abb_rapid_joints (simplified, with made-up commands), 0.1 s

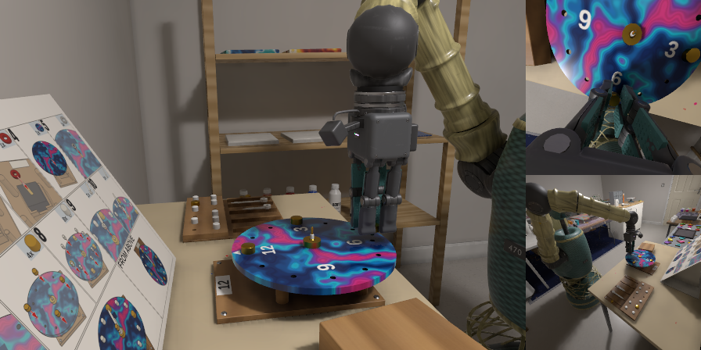R joints 149 4 51 97 -29 -69 62, 621 141 89, -1 -1 -100, -9 -100 1, 15. Torso joints 247. Camera 889 598 284, -23 -94 -25, -97 24 -2
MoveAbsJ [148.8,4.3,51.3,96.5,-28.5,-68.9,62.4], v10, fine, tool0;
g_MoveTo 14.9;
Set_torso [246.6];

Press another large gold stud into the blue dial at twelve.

MoveAbsJ [148.8,4.4,51.3,96.4,-28.5,-69.0,62.3], v10, fine, tool0;
g_MoveTo 10.6;
